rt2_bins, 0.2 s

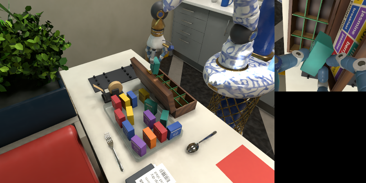R 423 -207 211, -1 -12 -99, 95 -31 3, 26, tips 0 -28 147, 12 13 142, -12 13 143. Base. Camera 884 426 674, -36 -66 -66, -86 51 -4

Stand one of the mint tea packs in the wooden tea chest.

0 128 128 104 127 133 163 235 128 128 128 128 128 128 128 128 128 128 128 128
